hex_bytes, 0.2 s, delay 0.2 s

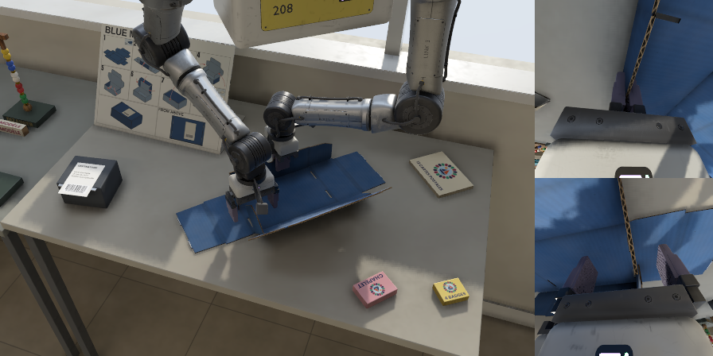R -52 945 897, 0 100 0, -90 0 -43, 94. L 20 951 1059, 0 100 0, 43 0 -90, 3. Base. Camera 1778, -1 69 73, 100 2 0

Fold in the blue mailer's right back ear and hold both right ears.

809803807800800800014800800800800800800FF8800800800
